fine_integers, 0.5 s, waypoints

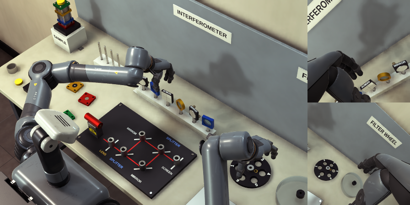R 479 -372 1179, 0 0 -100, 100 0 0, 96, tips 17 -13 122, 29 106 123, 6 107 125, -18 107 121. L 629 141 1067, -1 0 -100, -100 -8 1, 46, tips 17 -13 124, 26 -74 125, 6 -76 125, -13 -40 67. Base. Camera -306 -864 2424, 45 52 -73, 70 -71 -8
47907,-37223,117859,-22213,-22209,-4,9600,1684,-1271,12193,2906,10598,12349,560,10701,12461,-1797,10680,12108,62865,14133,106660,23019,-21325,-63,4567,1715,-1287,12379,2598,-7386,12471,560,-7622,12465,-1306,-3975,6683,0,0,0

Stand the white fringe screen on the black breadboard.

47977,-37239,117952,-22211,-22209,3,9600,1682,-1267,12195,2905,10593,12350,560,10697,12462,-1797,10676,12109,67569,16754,99260,23260,-21123,64,2815,1614,-2233,12382,2552,-6795,12471,560,-6889,12470,-1295,-3976,6673,-14,0,-4
